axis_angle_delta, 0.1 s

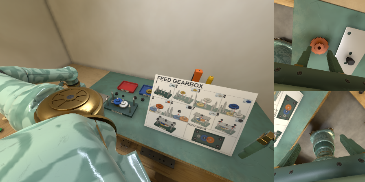R 410 -26 249, 0 0 -100, 0 -100 0, 110. L 27 679 44, -1 1 -100, 77 64 0, 44. Base. Head 62 39. Camera 131 76 523, 37 69 -63, 88 -47 0

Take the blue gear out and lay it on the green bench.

right position: 0.0 0.0 0.0
left position: 3.1 -1.7 2.5; rotation: -0.89 -0.31 -0.33 0.2
base: 0.0 0.0 0.0
